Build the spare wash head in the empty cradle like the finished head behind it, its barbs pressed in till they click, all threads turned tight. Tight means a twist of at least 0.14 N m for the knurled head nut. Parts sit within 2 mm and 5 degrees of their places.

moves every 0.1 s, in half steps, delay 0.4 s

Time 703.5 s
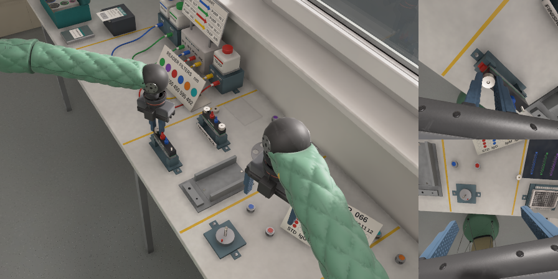C548 R540699376500600500575500434110e567662254 L467752482501600500589499453021e340681483

L498498498500536500500
L498496498500524500500
hold
hold
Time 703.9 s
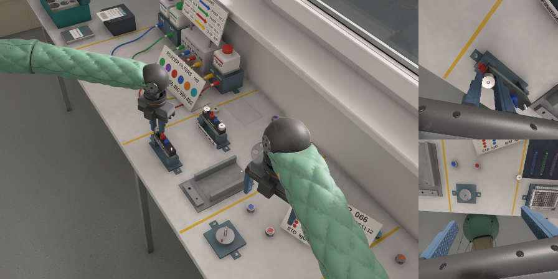C548 R540699376500600500575500434110e567662254 L467752482500600500582500442021e340681483

L498496498500502500510
L498496498500502500508
hold
hold
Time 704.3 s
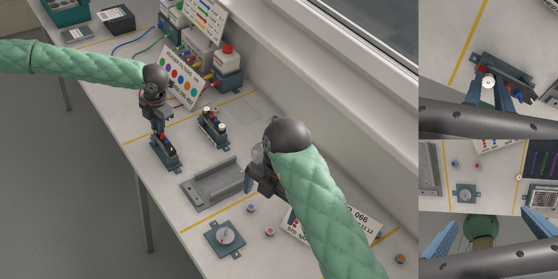C548 R540699376500600500575500434110e567662254 L467752482500600500573500432021e340681483

R500498498500500500460 L500494498
R511508492500498500460 L498480498
R523520481500496500460 L498458500
R544538464500492500460 L498424500e511476496
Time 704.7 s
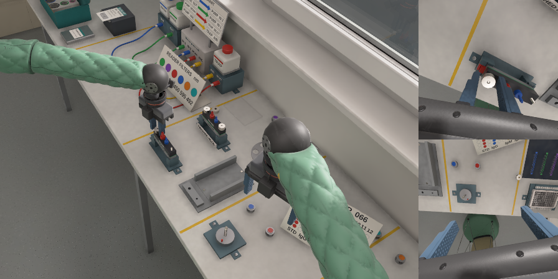C548 R540699376500600500575500434110e567662254 L467751482500600500573500431031e340681483

R562552453500486500500 L496396501500498500521e509462492
R576564443500484500500 L485386517500492500500e498460490
R578568443500484500500 L470398541500484502500e486472493
R577576445500486500500 L449422570500476500500e470484494
